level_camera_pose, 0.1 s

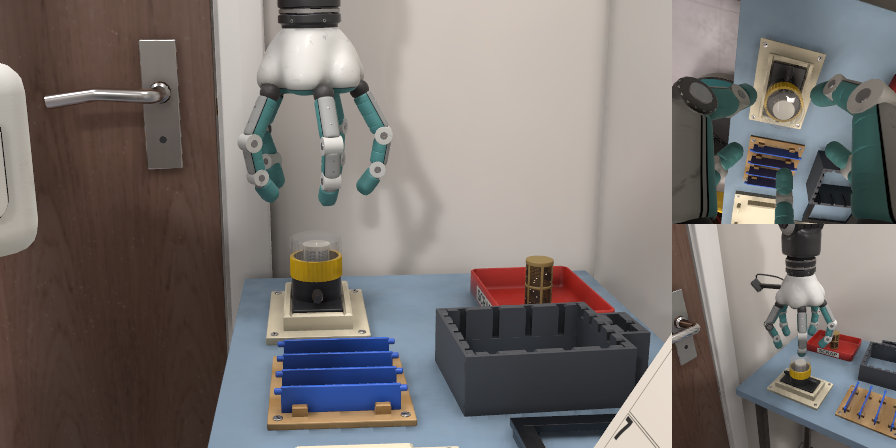R -24 162 831, 1 100 0, 78 0 -62, 83, tips 0 -50 147, 47 -16 147, 30 40 147, -29 40 147, -47 -15 147. Camera 307, 0 24 97, 100 1 0
R494540458501600500578500438083t500500500i500500500m500500500r500500500l500500500

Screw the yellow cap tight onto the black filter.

R494537458501600500578500438084i501500500m500501500
